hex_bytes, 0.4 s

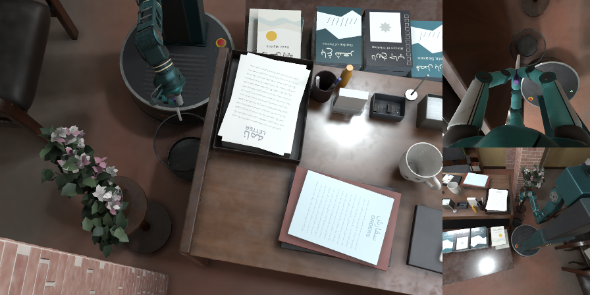R -208 1415 592, 4 98 -20, -56 19 80, 5, tips 0 -10 151, 10 6 152, -10 6 152. Camera 2159, -4 96 29, 100 4 0

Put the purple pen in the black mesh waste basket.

7DD8549B0800800800FFF800800800800800800800800800
